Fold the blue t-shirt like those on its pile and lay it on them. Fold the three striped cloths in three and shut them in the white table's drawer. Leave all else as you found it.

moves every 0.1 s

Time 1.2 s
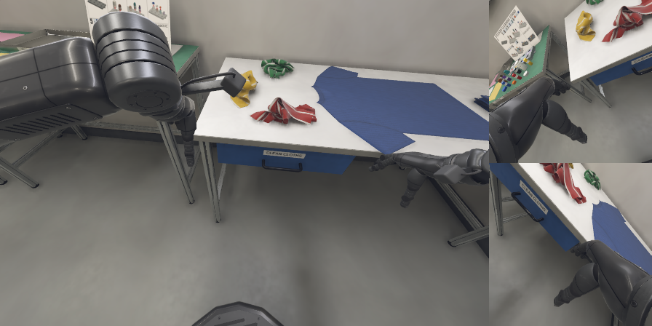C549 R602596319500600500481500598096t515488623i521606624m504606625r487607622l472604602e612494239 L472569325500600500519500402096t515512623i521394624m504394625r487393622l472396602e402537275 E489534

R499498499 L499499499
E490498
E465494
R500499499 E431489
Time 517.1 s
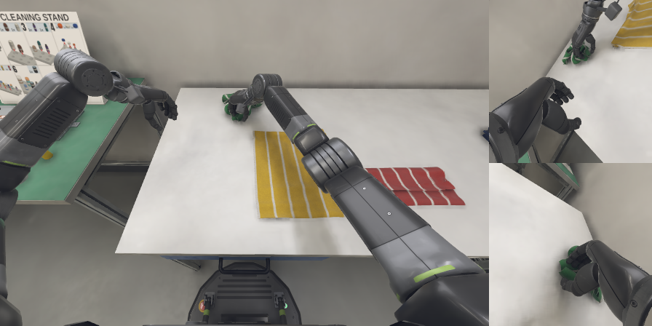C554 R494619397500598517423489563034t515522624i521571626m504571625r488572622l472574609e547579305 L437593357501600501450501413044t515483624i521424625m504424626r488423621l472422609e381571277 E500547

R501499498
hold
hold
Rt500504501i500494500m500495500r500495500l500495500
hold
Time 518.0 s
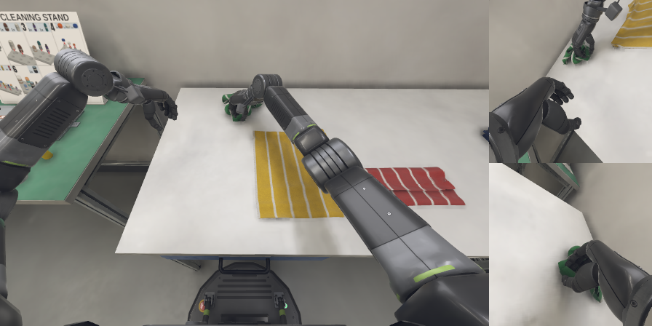C554 R494619397500598517423489563017t515530625i521561626m504562626r488563622l472565609e547579305 L437593357501600501450501413044t515483624i521424625m504424626r488423621l472422609e381571277 E500547

Rt500506500i500493500m500494500r500495500l500494500
Rt500506500i500493500m500494500r500495500l500494500
Rt500506500i500493500m500494500r500495500l500494500
Rt500506500i500492499m500494500r500495500l501494500
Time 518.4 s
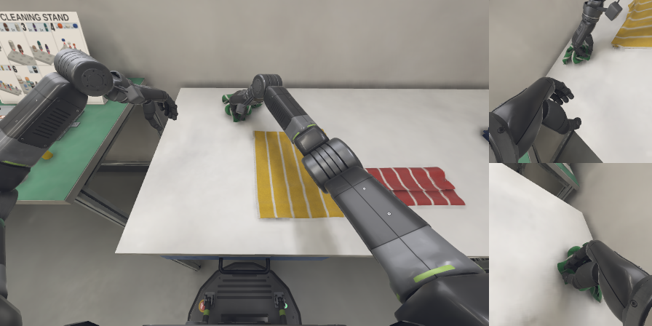C554 R494619397500598517423489563005t515535625i521555626m504556626r487558622l472558609e547579305 L437593357501600501450501413044t515483624i521424625m504424626r488423621l472422609e381571277 E500547

Rt499507499i500493498m500494499r500495500l501494500
Rt499508499m500494499r500495500l500494500
Rt500508498m500498499r500493500l500495500
Rt501513496i499494498m500497498
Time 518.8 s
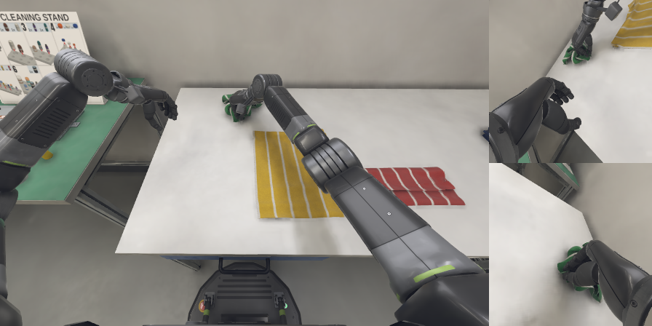C554 R494619397500598517423489563000t515536626i521550625m504551626r487550622l472550610e547579305 L437593358501600501450501413044t515483624i521424625m504424626r488423621l472422609e381571277 E500547

Rt501516495i499493497m500496498
hold
Ri499492497e501495502
R501498499
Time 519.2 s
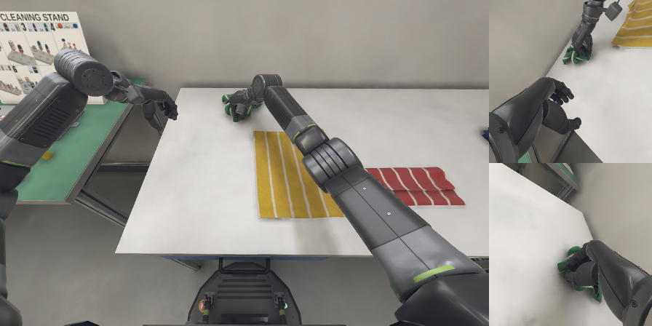C554 R493619397500599517423489563000t515538626i522551626m503551626r487547622l472549610e547579305 L437593358501600501450501413044t515483624i521424625m504424626r488423621l472422609e381571277 E500547

hold
R500498499e501496502
Re502495502
hold
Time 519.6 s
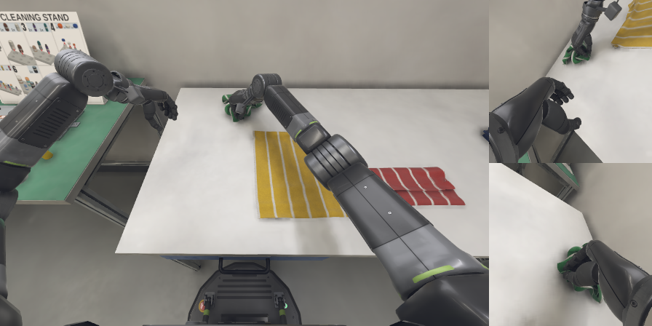C554 R493619397500598517423489563000t515538626i522551626m503551626r487547622l472549610e548577306 L437593358501600501450501413044t515483624i521424625m504424626r488423621l472422609e381571277 E500547

hold
hold
Re501495502
hold
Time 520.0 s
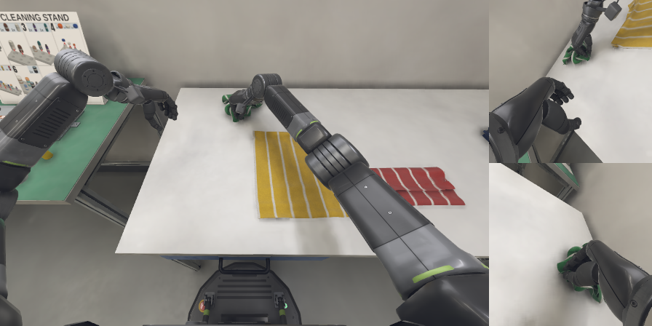C554 R493619397500599517423489563000t515538626i522551626m503551626r487547622l472549610e549577306 L437593358501600501450501413044t515483624i521424625m504424626r488423621l472422609e381571277 E500547

hold
hold
R499493498 L497498499
R497486496 L494498498
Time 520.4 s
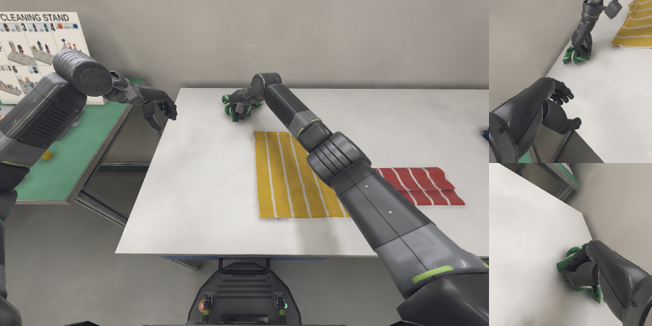C554 R493618397500599517423489563000t515538626i522551626m503551626r487547622l472549610e549576306 L436593358501600501450501413044t515483624i521424625m504424626r488423621l472422609e381571277 E500547

R496478495 L489498497501500500500
R495475493 L486497496
R492473492499500500500 L484496495
R489473489e500488504 L483496495
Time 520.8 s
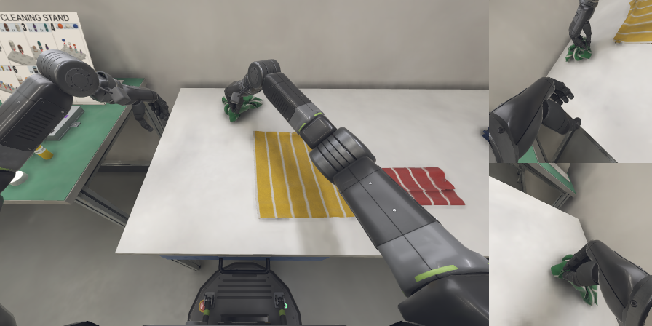C554 R489607394500599517423489563000t515538626i522551626m503551626r487547622l472549610e550574307 L430592356501600502450502413044t515483624i521424625m504424626r488423621l472422609e378570273 E500547

R484472485498501500500 L481495493
R481473482498502500500 L479494492
R478472480498501501500 L478494491
R478472480497501500500e496481503 L478494491
